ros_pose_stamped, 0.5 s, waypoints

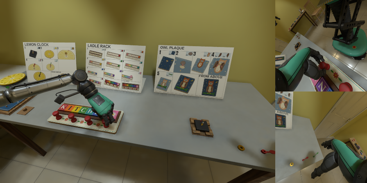R 422 -411 270, -1 0 -100, 69 -72 -1, 96, tips 15 -12 123, 21 106 124, 4 106 125, -13 107 122, -28 104 102. L 431 239 59, 4 1 -100, 39 92 2, 23, tips 13 -25 124, 24 -64 125, 5 -63 124, -10 -43 56, -22 -41 51. Base. Head 11 32. Camera 150 18 493, 75 17 -64, 20 -98 -3
right_pose: {position: {x: 0.4217, y: -0.4115, z: 0.2700}, orientation: {x: -0.927, y: -0.374, z: 0.003, w: 0.002}}
right_gripper: {position: 0.0960}
right_thumb: {thumb_x: 0.0150, thumb_y: -0.0120, thumb_z: 0.1231}
right_index: {index_x: 0.0211, index_y: 0.1057, index_z: 0.1242}
right_middle: {middle_x: 0.0040, middle_y: 0.1063, middle_z: 0.1253}
right_ring: {ring_x: -0.0125, ring_y: 0.1067, ring_z: 0.1216}
right_little: {little_x: -0.0281, little_y: 0.1044, little_z: 0.1022}
left_pose: {position: {x: 0.4307, y: 0.2393, z: 0.0588}, orientation: {x: 0.198, y: 0.980, z: 0.008, w: 0.018}}
left_gripper: {position: 0.0231}
left_thumb: {thumb_x: 0.0130, thumb_y: -0.0252, thumb_z: 0.1241}
left_index: {index_x: 0.0239, index_y: -0.0641, index_z: 0.1253}
left_middle: {middle_x: 0.0055, middle_y: -0.0626, middle_z: 0.1243}
left_ring: {ring_x: -0.0101, ring_y: -0.0434, ring_z: 0.0557}
left_little: {little_x: -0.0218, little_y: -0.0414, little_z: 0.0507}
base: {forward: 0.0000, left: 0.0000, turn_left: 0.000}
head: {pan: 0.199, tilt: 0.551}

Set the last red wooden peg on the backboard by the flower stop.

right_pose: {position: {x: 0.4211, y: -0.4115, z: 0.2700}, orientation: {x: -0.927, y: -0.374, z: 0.003, w: 0.002}}
right_thumb: {thumb_x: 0.0149, thumb_y: -0.0120, thumb_z: 0.1231}
left_pose: {position: {x: 0.4308, y: 0.2429, z: 0.0594}, orientation: {x: -0.306, y: 0.952, z: 0.001, w: 0.021}}
left_gripper: {position: 0.0408}
left_thumb: {thumb_x: 0.0145, thumb_y: -0.0187, thumb_z: 0.1248}
left_index: {index_x: 0.0239, index_y: -0.0739, index_z: 0.1253}
left_middle: {middle_x: 0.0065, middle_y: -0.0748, middle_z: 0.1253}
left_ring: {ring_x: -0.0100, ring_y: -0.0412, ring_z: 0.0601}
left_little: {little_x: -0.0218, little_y: -0.0394, little_z: 0.0557}
base: {forward: 0.0001, left: 0.0001, turn_left: 0.000}
head: {pan: 0.201, tilt: 0.549}
